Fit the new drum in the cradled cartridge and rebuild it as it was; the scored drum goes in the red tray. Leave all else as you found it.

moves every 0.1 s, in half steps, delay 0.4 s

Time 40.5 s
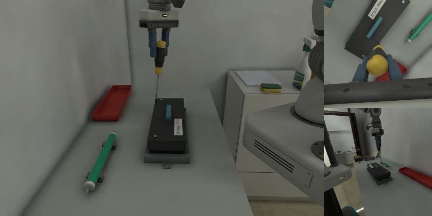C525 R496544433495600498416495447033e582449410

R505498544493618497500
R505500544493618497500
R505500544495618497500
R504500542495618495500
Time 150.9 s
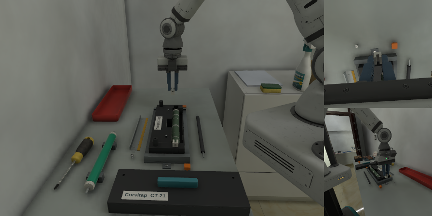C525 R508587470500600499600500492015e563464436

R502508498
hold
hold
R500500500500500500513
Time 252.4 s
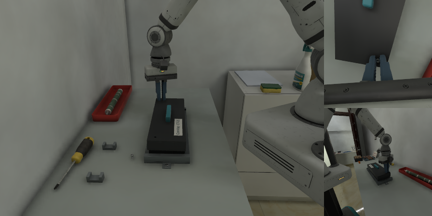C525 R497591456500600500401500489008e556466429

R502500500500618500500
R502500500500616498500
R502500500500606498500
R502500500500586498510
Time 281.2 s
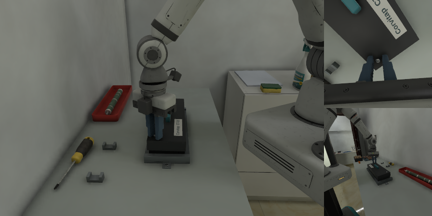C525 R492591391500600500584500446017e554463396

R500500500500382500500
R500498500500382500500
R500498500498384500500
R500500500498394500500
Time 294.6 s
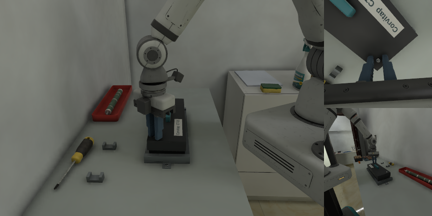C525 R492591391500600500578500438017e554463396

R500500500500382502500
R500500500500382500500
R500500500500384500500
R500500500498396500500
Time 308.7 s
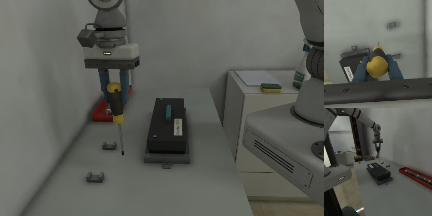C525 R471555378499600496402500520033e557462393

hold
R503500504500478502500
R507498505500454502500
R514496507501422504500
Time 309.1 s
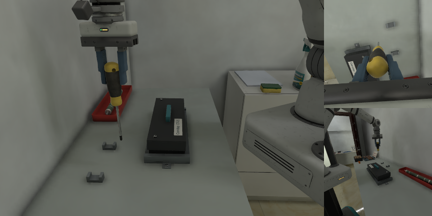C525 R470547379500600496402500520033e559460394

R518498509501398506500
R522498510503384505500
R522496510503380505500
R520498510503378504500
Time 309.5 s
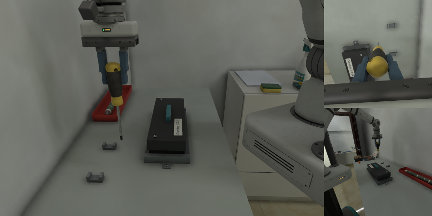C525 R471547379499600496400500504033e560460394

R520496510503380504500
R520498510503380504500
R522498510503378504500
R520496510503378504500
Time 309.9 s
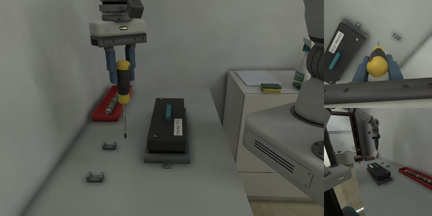C525 R475546381498600497427497432033e564457395

R521496512503378504500
R520496510505380505500
R522498510505380505500
R522498510505378503500
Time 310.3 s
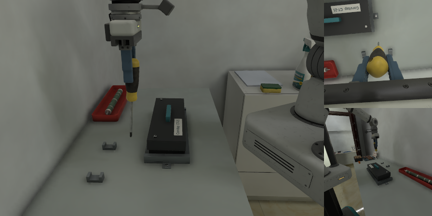C525 R480546383498600498505498400033e568455396

R521496512504378501500
R519496512505378503500
R520498510505380503500
R522496510505380503500
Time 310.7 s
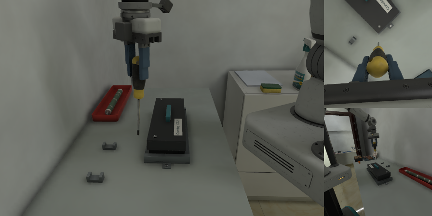C525 R484545385497600499579502439033e572452396

R522498510507378503500
R520496510507378503500
R520498510506386501500
R514508507504416501500
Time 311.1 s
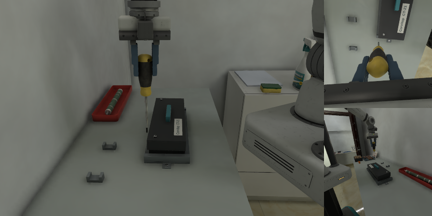C525 R488545387496600499598504522033e576451397

R509518504502448500500
R504514501500476500500
R500504500500492500500
R500498500
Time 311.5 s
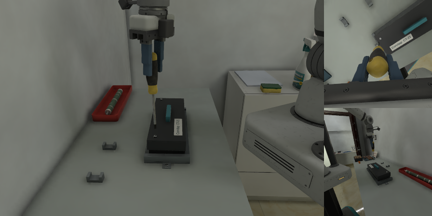C525 R493545389495600500548502588033e581449398

hold
R500500500500500500500
R498502500
R496504503
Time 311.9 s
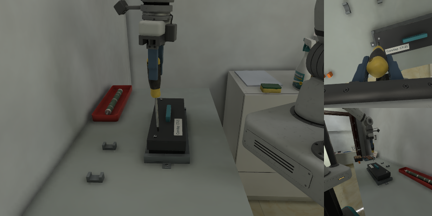C525 R494547390495600500525501597033e581449398

R493506504
R493506504
R495508503
R495508503
R496510503
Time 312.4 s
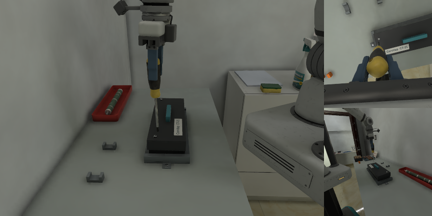C525 R493548390495600500525501597033e580449398

R496510503
R498510502
R500508500
R500510500
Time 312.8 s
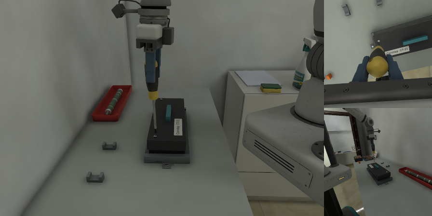C525 R492549391495600500525501597033e578450398

R500510500
R500510500
R500500500
hold
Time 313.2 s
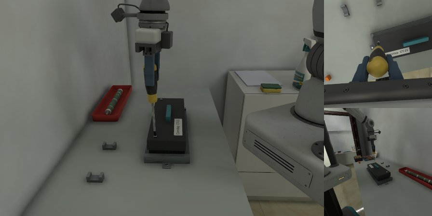C525 R491552391495600500525501597033e577450398

hold
hold
hold
hold
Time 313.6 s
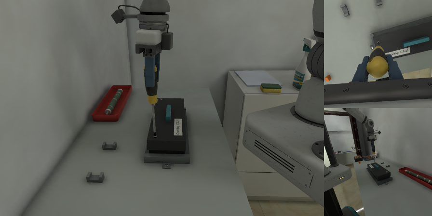C525 R491552391495600500525501597033e577450398

R500502500500544500500
R500506502500590500500
R500506502502612500500
R500506500502614500500
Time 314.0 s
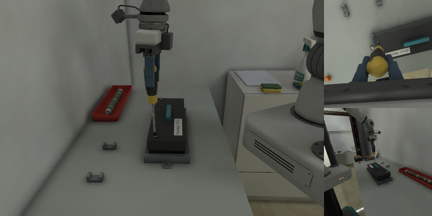C525 R491552391495600500525501597033e577450398

R500506500502614498500
R500506502500614500500
R500506502500616500500
R500506502502616500500
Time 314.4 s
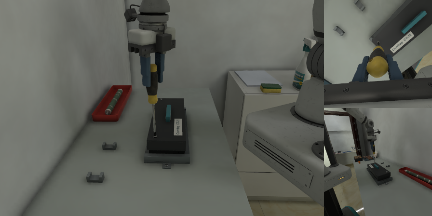C525 R492552391496600503576501565033e577450398

R500506500502614498500
R500506500502614500500
R500506502502614500500
R500506502502616500500
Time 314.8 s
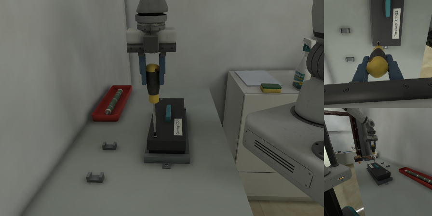C525 R492552391499600504599501489033e575451398

R500506500502616500500
R500508500502616500500
R500508500502616500500
R500508502502610498500
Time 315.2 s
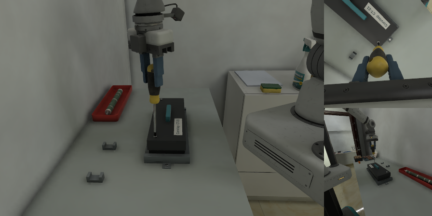C525 R492552391503600503561501420033e573452398

R500508502500586500500
R500500500500492500500
hold
hold
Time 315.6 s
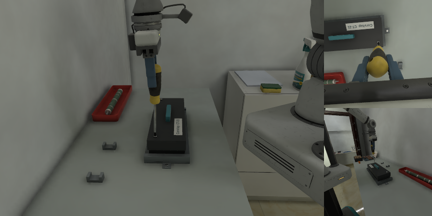C525 R492552391505600500484501401033e573452398

hold
hold
R500500500500506500500
R500498500500512500500
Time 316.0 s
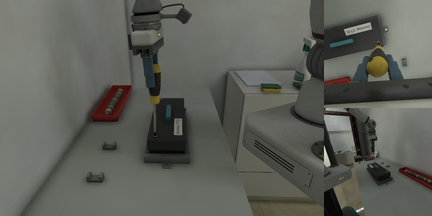C525 R492552391505600500478501402033e573452398

R500492500500512500500
R500482502
R501466504500496500500
R501456514498482500500
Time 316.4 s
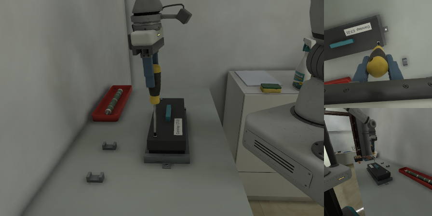C525 R492552391505600500477501403033e573452398

R503466546498446502500
R506484578497408505500
R509496596497388505500
R510498598499384504500
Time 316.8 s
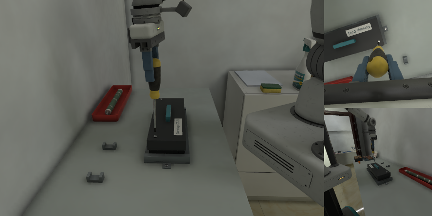C525 R492547391505600500475501403033e574452398

R509500596501384504500
R509502594501384504500
R509502596501382504500
R509500596503382504500
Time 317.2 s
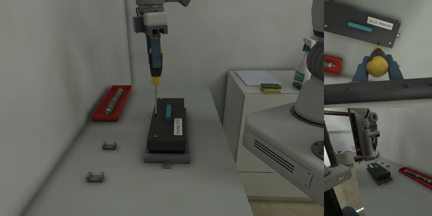C525 R493544408502600500538499408033e578450403

R509500596503382504500
R509500594503384504500
R509502594505384503500
R508502590507390503500
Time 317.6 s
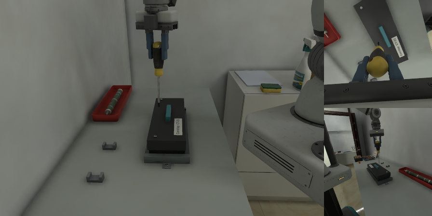C525 R495544428500600501594500467033e580449408

R505510566505420503500
R504518538502454502500
R503516514502478500500
hold
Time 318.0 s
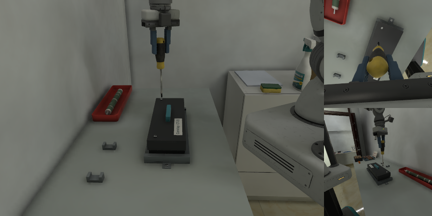C525 R498545448497600502588502547033e580450414

hold
hold
hold
R498502500
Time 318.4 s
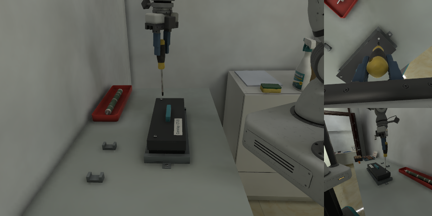C525 R498548455496600502570501572033e578451418

R497504505
R495506507
R493506507
R495508505
R497510505
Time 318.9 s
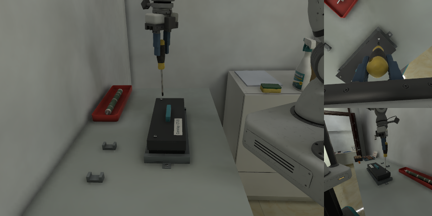C525 R498548455496600502570501572033e578451418

R498512502
R500510500
R500510500
R500510500
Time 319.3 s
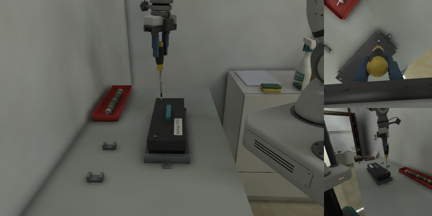C525 R497549456496600502570501572033e577452419

R500512500
R500500500
hold
hold
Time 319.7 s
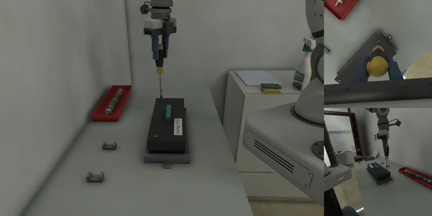C525 R497552457496600503570501572033e576453420

hold
hold
hold
R500502500500546500500
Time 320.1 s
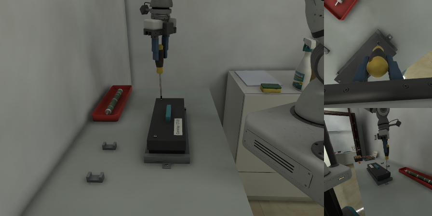C525 R497552457496600503570501572033e575453420

R500506500500592500500
R500506500500612500500
R500506500500614500500
R500506500500616500500
R500506500500616498500
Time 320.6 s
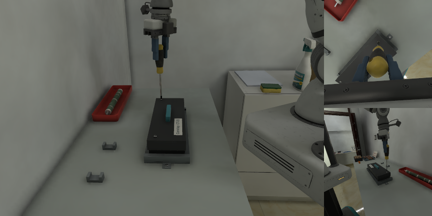C525 R497552457496600503577501564033e575453420

R500506500500614498500
R500506500500614500500
R502506500500614500500
R500506500500614500500
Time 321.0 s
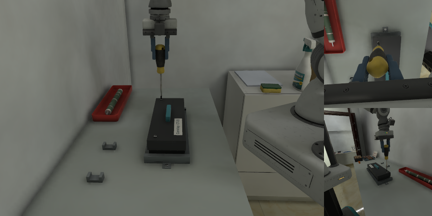C525 R497552457499600505599501488033e574453419

R500506500498614500500
R500506500498616500500
R500506500500616500500
R500506500500612498500
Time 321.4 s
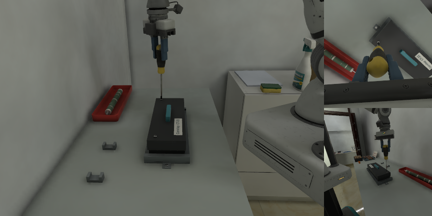C525 R497552457503600504559501419033e573454420

R500506500500586498500
R500506500500560500500
R500500500500486500500
hold
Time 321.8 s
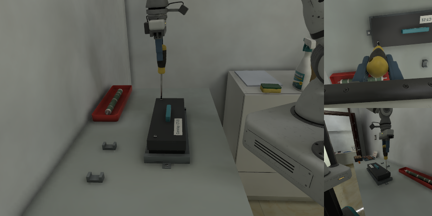C525 R497552456505600500482501402033e572455421

hold
hold
hold
R500498500500506500500
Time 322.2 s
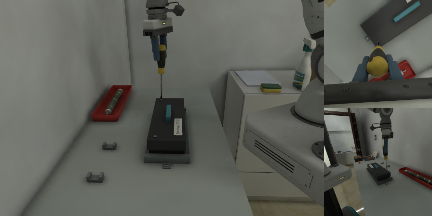C525 R497552456505600499450501413033e572455421

R500498500500512500500
R500492500500512500500
R500484500
R500466500
R496454493498504500500
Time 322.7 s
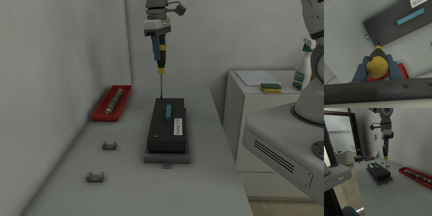C525 R497552457505600499456501410033e571455421

R474464461492518502500
R446484423486534501500
R427504401480546500500
R423512393477550499500
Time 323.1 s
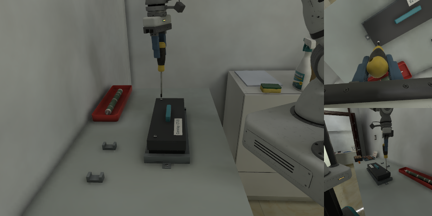C525 R497550457505600498451501413033e572454421

R423516391475550499500
R422518389475550497500
R420518390474550493500
R421516392474548491500
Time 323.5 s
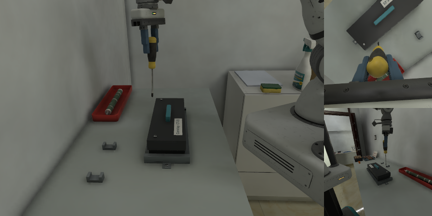C525 R490544446503600491438495422033e569456419

R421516392473548489500
R423518391473548487500
R423518391472548485500
R423518393472546485500
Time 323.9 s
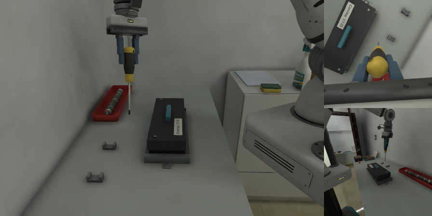C525 R471548421499596472412486455033e558461416

R425524403472540485500
R433536422472534485500
R453556461476522491500
R471574498477510499500
